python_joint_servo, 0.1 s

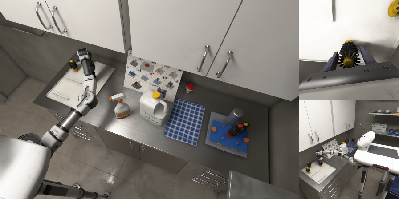R joints 26 94 -88 59 93 -95 116, 895 44 79, -1 0 -100, 99 14 -1, 66. Torso joints 674. Base. Camera 147 -569 1124, 52 10 -85, 23 -97 3
arm.servo_j([0.450, 1.649, -1.529, 1.030, 1.623, -1.655, 2.017])
arm.gripper.move(0.066)
torso.move(0.674)
base.move(0.000, 0.000, 0.000)

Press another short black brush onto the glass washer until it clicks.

arm.servo_j([0.450, 1.649, -1.528, 1.029, 1.623, -1.655, 2.016])
arm.gripper.move(0.040)
